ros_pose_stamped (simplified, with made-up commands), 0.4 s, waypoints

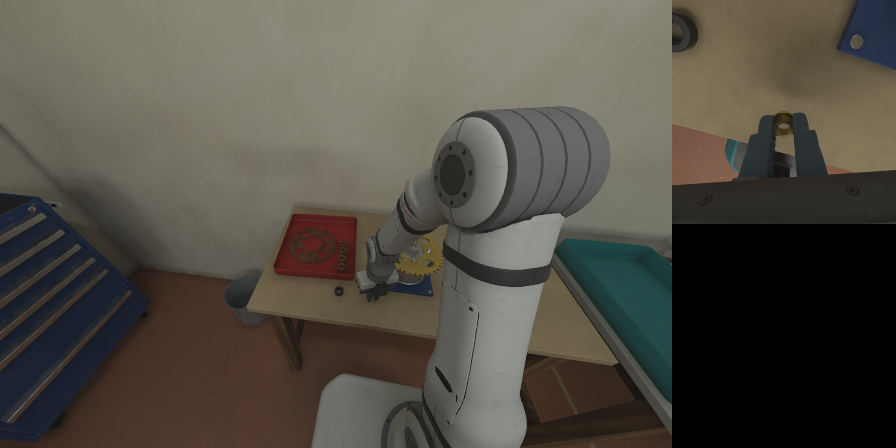R 390 116 64, 0 1 -100, 41 -91 0, 14. Base. Head 10 42. Camera 6 165 703, 73 13 -67, 18 -98 0
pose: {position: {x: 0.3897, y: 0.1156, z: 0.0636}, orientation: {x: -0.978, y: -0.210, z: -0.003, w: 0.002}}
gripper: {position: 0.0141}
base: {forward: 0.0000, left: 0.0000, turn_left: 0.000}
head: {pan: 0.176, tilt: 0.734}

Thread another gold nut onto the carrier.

pose: {position: {x: 0.4193, y: 0.1040, z: 0.1267}, orientation: {x: -0.826, y: -0.564, z: -0.002, w: -0.003}}
gripper: {position: 0.0001}
head: {pan: 0.174, tilt: 0.732}
